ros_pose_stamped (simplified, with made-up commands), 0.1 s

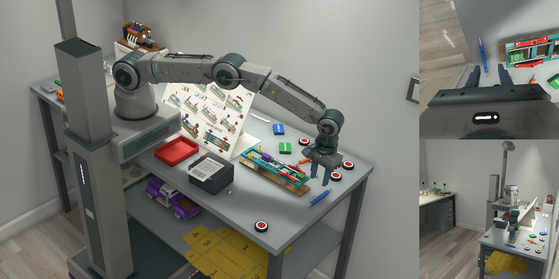R 271 -671 83, 0 4 -100, 13 99 3, 40. Base. Camera -931 -1278 1134, 61 56 -57, 68 -74 0
pose: {position: {x: 0.2711, y: -0.6710, z: 0.0827}, orientation: {x: -0.065, y: -0.998, z: -0.017, w: 0.001}}
gripper: {position: 0.0402}
base: {forward: 0.0000, left: 0.0000, turn_left: 0.000}

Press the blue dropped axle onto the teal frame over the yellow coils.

pose: {position: {x: 0.2711, y: -0.6822, z: 0.0611}, orientation: {x: -0.035, y: -0.999, z: -0.001, w: -0.001}}
base: {forward: -0.0001, left: 0.0000, turn_left: 0.000}
